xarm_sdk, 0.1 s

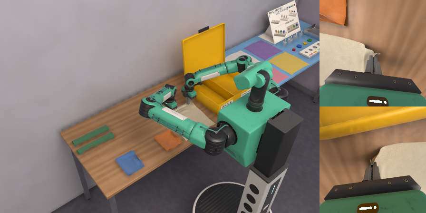R 644 -112 44, 1 0 -100, -100 1 -1, 3. L 640 69 45, 1 -1 -100, 100 -1 1, 2. Base. Camera -554 1061 1519, 59 -45 -67, -62 -79 -1
right.set_servo_cartesian([643.8, -112.0, 44.1, -179.2, -0.3, -90.5])
right.set_gripper_position(20)
left.set_servo_cartesian([639.7, 68.5, 45.5, 179.6, 0.3, 89.5])
left.set_gripper_position(16)
base.move(0.0, 0.0, 0.0)

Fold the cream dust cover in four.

right.set_servo_cartesian([633.2, -111.3, 59.1, -178.7, -0.4, -90.7])
right.set_gripper_position(45)
left.set_servo_cartesian([630.8, 69.5, 60.6, 178.7, 0.5, 89.5])
left.set_gripper_position(0)
base.move(0.1, 0.0, 0.0)
